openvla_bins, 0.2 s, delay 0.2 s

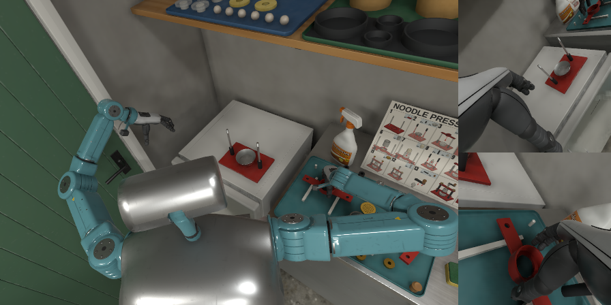R 400 133 1058, 15 64 75, 13 -77 63, 80, tips 15 -1 124, 24 94 125, 7 94 125. L -283 -68 1058, 16 63 76, -83 50 -25, 96, tips 15 12 123, 21 -106 124, 4 -106 125. Base. Camera 986, -15 -64 -76

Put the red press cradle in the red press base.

128 128 128 128 128 128 184 128 130 128 128 126 128 128 126 128 128 128 128 128 128 128 255 128 128 128 128 128 128 128 128 128 128 128 128
